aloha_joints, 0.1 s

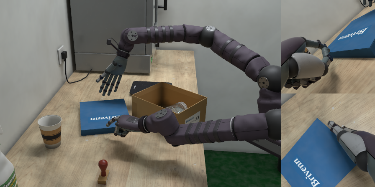R joints -84 -52 -95 69 -53 67 80, 479 -734 1014, 56 61 -57, 5 -71 -71, 31, tips 61 119 83, 27 159 110, 4 170 116, -18 161 111, -41 136 96. L joints -25 96 37 50 -139 1 76, 602 -499 901, 18 -45 -87, -33 81 -49, 0, tips 35 -88 105, 29 -117 140, 6 -31 67, -9 -29 61, -21 -30 56. Torso joints 541. Camera 1234 427 1624, -56 -71 -43, -78 62 0
[-0.445, 1.669, 0.651, 0.868, -2.430, 0.022, 1.332, 0.00, 0.035, -0.088, 0.105, 0.029, -0.117, 0.140, 0.006, -0.031, 0.067, -0.009, -0.029, 0.061, -0.021, -0.030, 0.056, -1.462, -0.904, -1.657, 1.201, -0.933, 1.166, 1.392, 0.27, 0.061, 0.119, 0.083, 0.027, 0.159, 0.110, 0.004, 0.170, 0.116, -0.018, 0.161, 0.111, -0.041, 0.136, 0.096, 0.541]

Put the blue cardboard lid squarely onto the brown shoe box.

[-0.443, 1.696, 0.678, 0.837, -2.448, 0.014, 1.314, 0.00, 0.035, -0.088, 0.105, 0.030, -0.118, 0.140, 0.006, -0.031, 0.068, -0.009, -0.029, 0.061, -0.021, -0.031, 0.056, -1.465, -0.909, -1.659, 1.188, -0.929, 1.166, 1.399, 0.27, 0.061, 0.119, 0.083, 0.028, 0.160, 0.110, 0.004, 0.170, 0.116, -0.018, 0.161, 0.111, -0.041, 0.136, 0.096, 0.541]
